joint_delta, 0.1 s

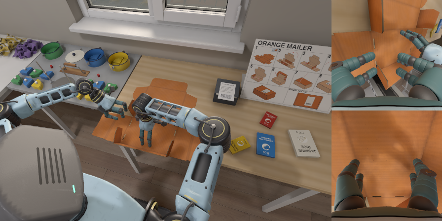R joints 93 14 -103 91 -87 78 76, 444 7 27, 0 0 -100, -100 -1 0, 112, tips 19 -66 131, 19 64 132, -19 64 132, -19 -65 132. L joints 90 62 -97 105 -60 60 -57, 465 147 85, -1 -61 -79, 1 -79 61, 39, tips 19 27 112, 19 -29 114, -19 -28 112, -19 28 113. Torso joints 612. Base. Camera 59 -249 821, 54 23 -81, 30 -95 -7

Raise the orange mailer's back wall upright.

R490465499470496495507500t500500501i500501500m500502499r500500500 L549391472417405559605489t500497498i500508496m500506497r500494497 B500500500
